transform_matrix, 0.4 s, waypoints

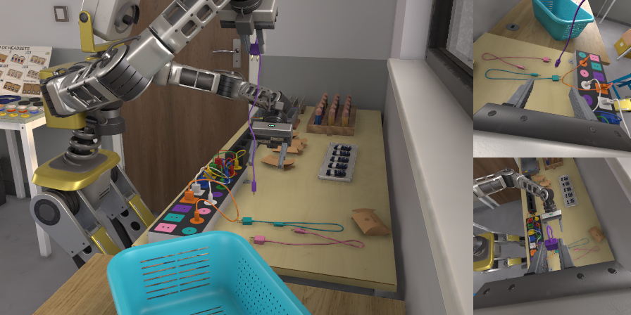R 498 -172 1204, 2 64 -77, 100 -4 0, 22. L 502 -24 883, -3 -82 -58, -100 3 0, 70. Base. Camera 699 -1176 1320, -22 91 -34, 97 23 0
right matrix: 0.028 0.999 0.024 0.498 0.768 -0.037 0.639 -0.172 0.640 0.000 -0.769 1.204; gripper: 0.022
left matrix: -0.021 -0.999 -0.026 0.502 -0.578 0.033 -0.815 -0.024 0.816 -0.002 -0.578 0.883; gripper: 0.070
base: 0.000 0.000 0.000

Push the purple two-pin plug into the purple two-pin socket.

right matrix: 0.031 0.999 0.024 0.498 0.768 -0.039 0.640 -0.172 0.640 -0.001 -0.768 1.204; gripper: 0.000
left matrix: -0.042 -0.999 -0.010 0.497 -0.603 0.033 -0.797 -0.056 0.796 -0.028 -0.604 0.870; gripper: 0.045
